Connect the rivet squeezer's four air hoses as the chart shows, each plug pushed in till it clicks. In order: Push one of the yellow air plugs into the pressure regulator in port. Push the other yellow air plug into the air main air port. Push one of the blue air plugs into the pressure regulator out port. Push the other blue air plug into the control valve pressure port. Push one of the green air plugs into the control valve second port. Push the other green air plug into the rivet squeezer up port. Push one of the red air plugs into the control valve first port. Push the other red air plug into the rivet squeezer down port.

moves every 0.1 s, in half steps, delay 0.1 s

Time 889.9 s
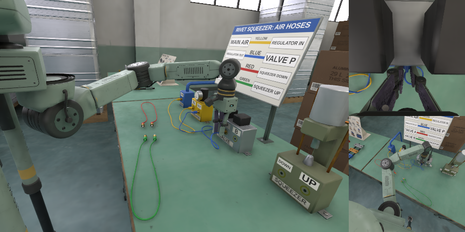C522 R552578411500600500536501407013e468530440

hold
R500500500
hold
hold
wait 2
R496490498
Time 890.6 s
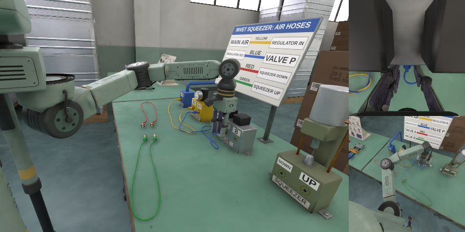C522 R552578411499600500536501407030e468530440

R487478495
R467466491500498500500
R445460490500490500500
R421470492500470500500
R405486496498450500500
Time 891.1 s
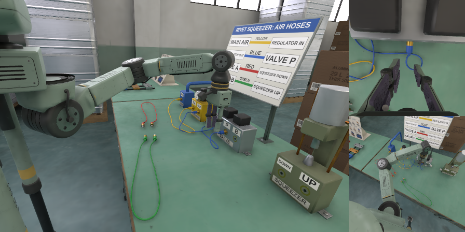C522 R540570409500600501546501411030e459526444

R398496501498430500500
R396498501498418502500
R396500501498412502500
R398502501500412502500
R396506503500412502500
